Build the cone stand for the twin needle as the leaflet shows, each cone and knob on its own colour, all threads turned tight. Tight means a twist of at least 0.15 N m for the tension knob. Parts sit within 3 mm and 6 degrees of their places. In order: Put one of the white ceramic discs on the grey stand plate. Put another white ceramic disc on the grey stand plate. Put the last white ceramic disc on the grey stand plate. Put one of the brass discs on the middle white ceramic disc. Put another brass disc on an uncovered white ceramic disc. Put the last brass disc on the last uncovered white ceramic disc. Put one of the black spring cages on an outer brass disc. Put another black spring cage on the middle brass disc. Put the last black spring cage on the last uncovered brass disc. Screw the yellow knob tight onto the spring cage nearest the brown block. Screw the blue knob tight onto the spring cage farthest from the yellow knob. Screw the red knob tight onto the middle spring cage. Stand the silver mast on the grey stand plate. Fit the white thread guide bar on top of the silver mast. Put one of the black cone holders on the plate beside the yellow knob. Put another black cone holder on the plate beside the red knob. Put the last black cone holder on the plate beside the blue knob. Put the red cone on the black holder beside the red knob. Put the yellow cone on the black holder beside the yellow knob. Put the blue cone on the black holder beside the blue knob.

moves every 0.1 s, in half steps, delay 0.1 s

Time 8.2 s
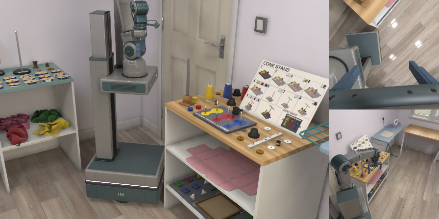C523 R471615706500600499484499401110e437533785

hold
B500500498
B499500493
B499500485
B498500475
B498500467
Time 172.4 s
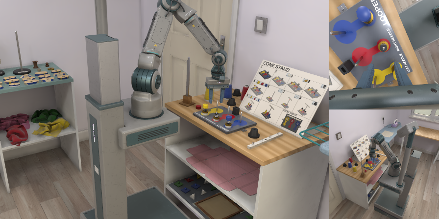C523 R569667667500600500402500479044e506547677

R472504560500436500500
R472506557501436501500
R473506559501434501500e486498503
R473504559503434500500
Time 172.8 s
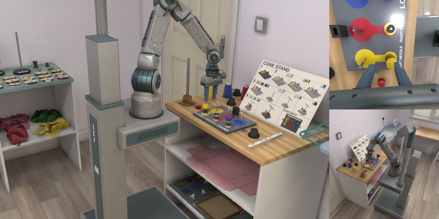C523 R563668679500600500421499438044e503545676

R472504560500434500500
R473506559500434500500
R473510559500434500500
R473518556501436501500
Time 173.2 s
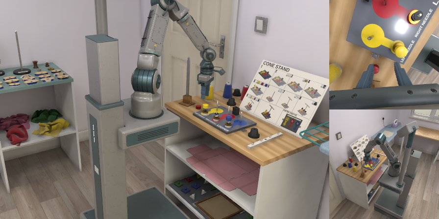C523 R557669691500600499458499409044e500545677

R475534552501442501500
R481550543500452500500
R488552528501468499500
R493546513
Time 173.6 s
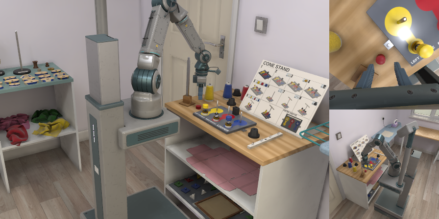C523 R552675702500600499497499400044e502547681

R497528503501496501500
hold
hold
hold
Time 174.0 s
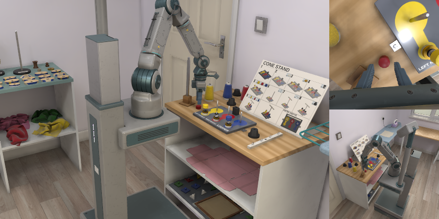C523 R552682704499600500504500400044e505551684

hold
R500518500
R500534500
R500542500
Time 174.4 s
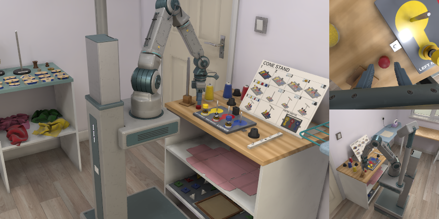C523 R551684704499600500504500400044e506551685

R500532500
R500520500
R500512500
hold
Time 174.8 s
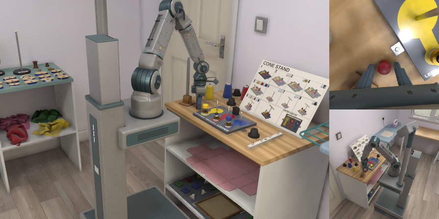C523 R552689704499600500504500400044e510555688

hold
hold
R501500499500500500460
R501500499500500500460
R500500500500500500464
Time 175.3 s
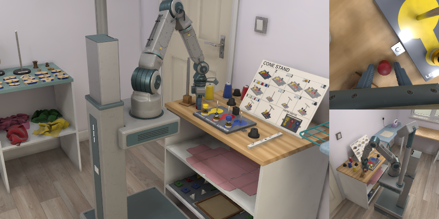C523 R552690704499600500504500400036e510555688

hold
hold
hold
R501474499
R502444496500496500500
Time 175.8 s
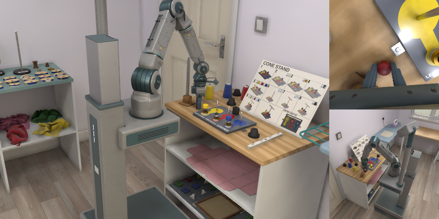C523 R552690704499600500504500400029e510555688

R506418483501484499500
R512412466500468500500e466450438
R521426450500450500500
R524450438500438500500
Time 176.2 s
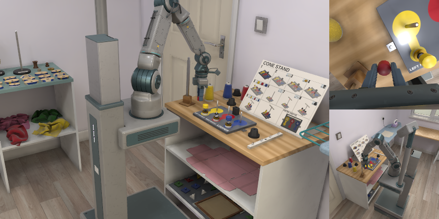C523 R553674699500600500518500402029e504547679

R528472431500434500500
R528482431499434501500
R528486431500432500500
R527488433500432500500
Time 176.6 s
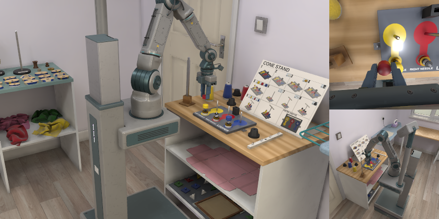C523 R559668686500600500560500420029e506541667

R528490431500432500500
R527494433500432500500
R527496433500432500500
R527498433500434500500
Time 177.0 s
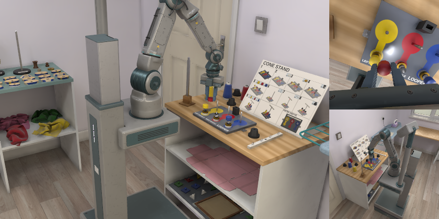C523 R564666672500600500590500456029e510540658

R528508434500436500500
R525522440500440500500
R518536458499456499500
R509538478499476499500
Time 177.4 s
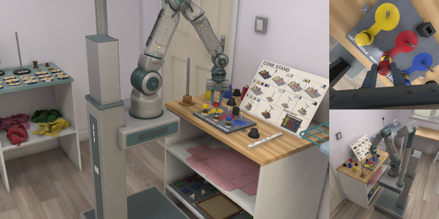C523 R570669659500600500600500497029e515540651

R503526494
R500512500500498500500
hold
hold
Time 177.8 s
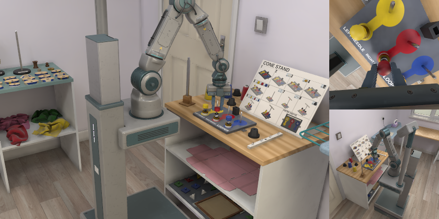C523 R570674658500600499600500504029e520542652

hold
R500502500
R500508500
R500512500
R500514500
R500510500
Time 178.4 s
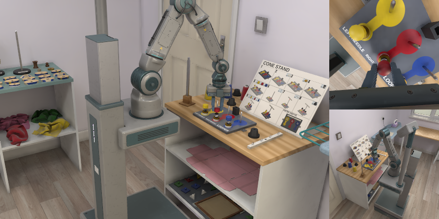C523 R570675658500600499600500503029e522543652

R500508500
hold
hold
R500502500501514499500e497502508
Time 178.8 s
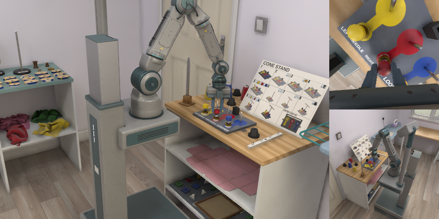C523 R570676658500600499600500503029e523543653

R500502500501534499500
R500502500501568499500
R500502500501596499500
R500502500500612500500
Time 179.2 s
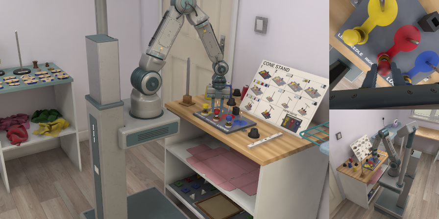C523 R570676658501600500598499481029e522544655

R500502500500616500500
R500502500500616500500
R500502500500618500500e492510544
R500502500500618500500
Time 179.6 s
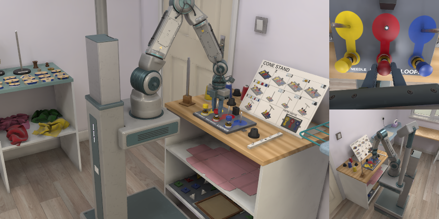C523 R570676658501600500557500418029e520545660

R500502500500616500500
R500502500500616500500
R500502500499616501500
R500504500499616501500e489522549
